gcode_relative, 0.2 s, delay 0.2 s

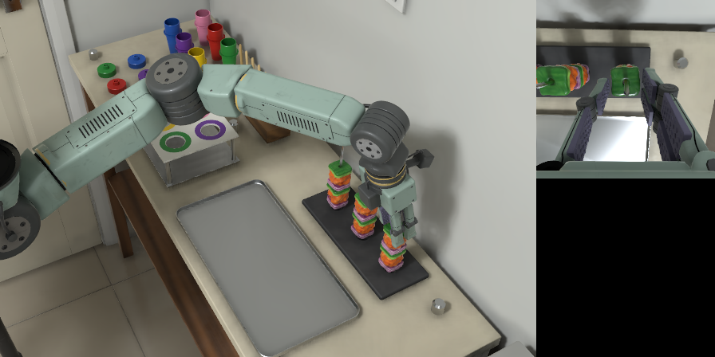R 866 -145 135, 24 5 -97, 21 -98 0, 40. Base. Camera 421 -857 1049, 21 68 -70, 95 -30 -1

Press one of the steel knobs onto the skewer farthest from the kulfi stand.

G91 G1 X-12.3 Y-2.3 Z21.0 A0.0 B0.0 C0.0 S44.1
